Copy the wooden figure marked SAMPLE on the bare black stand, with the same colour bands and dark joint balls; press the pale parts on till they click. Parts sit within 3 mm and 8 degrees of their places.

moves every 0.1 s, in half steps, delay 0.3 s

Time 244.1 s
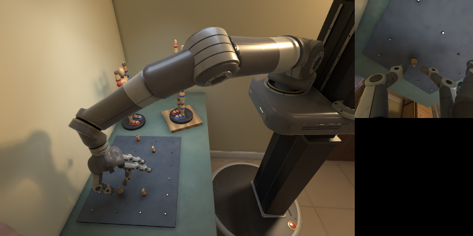C539 R436653345510598486581500559030t500472676i530625656m500526678r470625657e513536349

R500508500t500504500m500495500
R500502500500500502500t500504500m500495500
Rt500504500m500495500
R500498500t500504500m500495500
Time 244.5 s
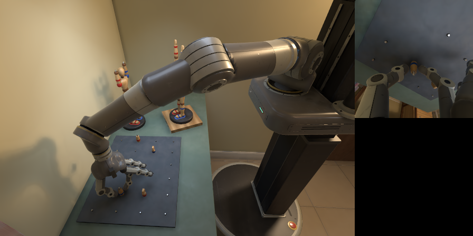C539 R436659345511598485581500559021t500476676i530625656m500521678r470625657e513540349

Rt500499500m500498499
R500498502t500507497i500496503m500486494r500497503
R500492502t500516493i500493506m500474487r500493506
R500484500t500522490i500493506m500467483r500493506
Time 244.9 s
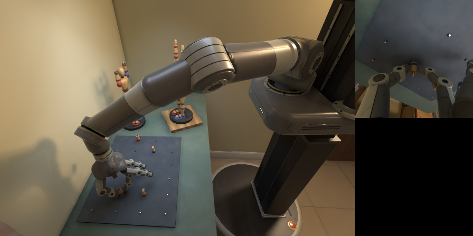C539 R436660345510598485581501559015t500479676i530625656m500517679r470625657e513539349

R500472500i500492506m500469484r500492506
R500466500t500521491i500492506m500469484r500492506
R500476500i500492506r500492506
Ri500492505r500492505
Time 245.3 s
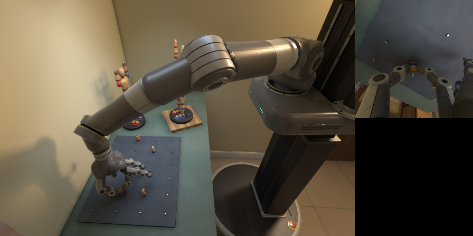C539 R436657345510598485581501559011t500480675i530618662m500515677r470618662e513537349

Ri500492505r500492505
Ri500492505r500492505
R500498500i500492505r500492505
R500488500i500491504r500493504
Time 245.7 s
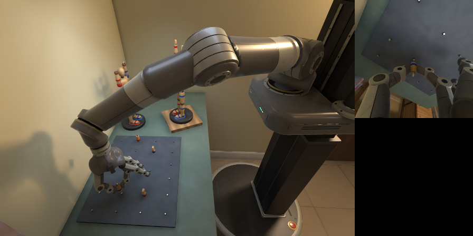C539 R436653345510598485581501559011t500481675i530608669m500515677r470608669e514535349

R500476502
R505458512500504500500i500495502
R510442525500508500500
R518434549500514498500r500498501
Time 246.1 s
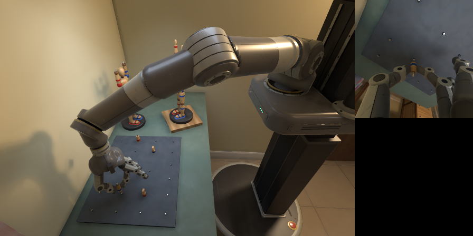C539 R436651345510598485581501559011t500481675i530598675m500515677r470600675e514533349

R523432570500520498500
R529432588500526498500
R533434598500530498500
R536436602500530498500e522442522
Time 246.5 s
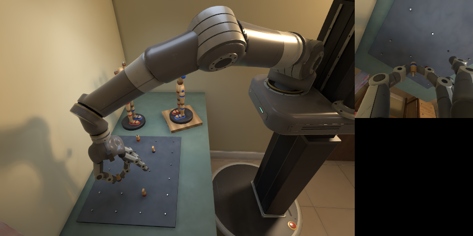C539 R438639353508598485585501552011t500481675i530595676m500515677r470598675e518520351

R536436602500530498500
R536436602500530498500
R536434604502530498500
R532434602502530498500
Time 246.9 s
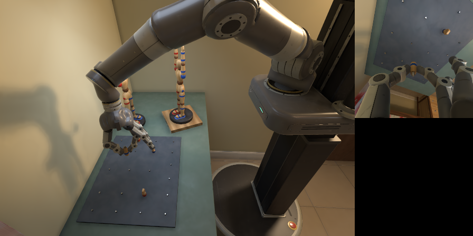C539 R445624375505598482595501532011t500481675i530595676m500515677r470597676e523506356

R527436600500530498500
R513438601500530498500
R497438602500530498500
R481438600500530498500
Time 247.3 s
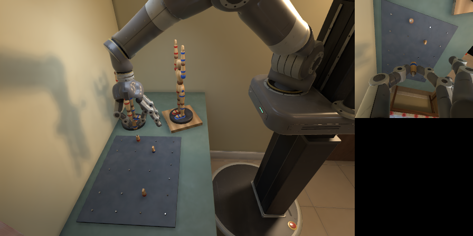C539 R452610397500598482600501509011t500481675i530595676m500515677r470597676e527495364

R469438601500530498500
R465440601500530498500
R463440601500530500500
R463440599500530502500
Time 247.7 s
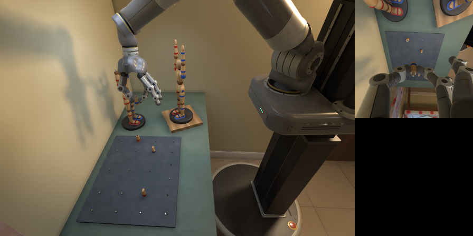C539 R450596419497598481599500485011t500481675i530595676m500515677r470597676e524494375

R463440599500530502500
R463440599500530500500
R463442599500530500500
R465450593500528502500
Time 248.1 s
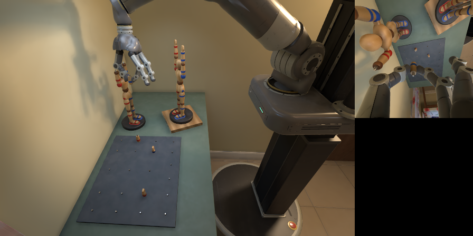C539 R442582441493598483593500462011t500481675i530595676m500515677r470597676e517498389

R470460580500524502500
R476478560500518502500
R485498537500512502500
R491510515
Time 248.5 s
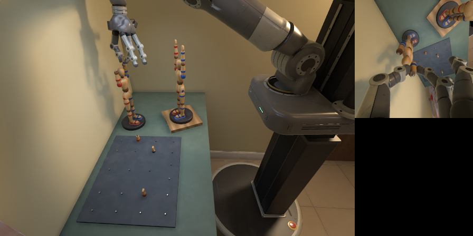C539 R434570462490598484582499443011t500481675i530595676m500515677r470597676e512506408

R496510502
R500506500500500502500
hold
R500500500
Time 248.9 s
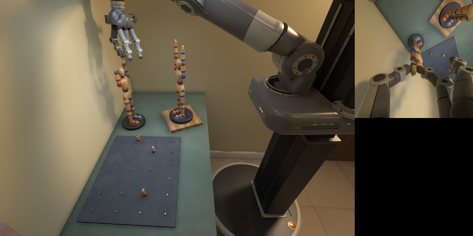C539 R431569469489598485578499437011t500481675i530595676m500515677r470597676e511509413

hold
hold
hold
R500506500
R500512500
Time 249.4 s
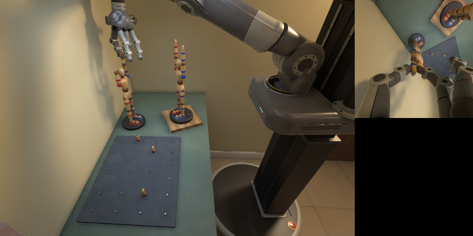C539 R431570470488598485577500437011t500481675i530595676m500515677r470597676e511509413

R500514498
R500512498
R500510500502500502500
R500510500
R500506500500500500500
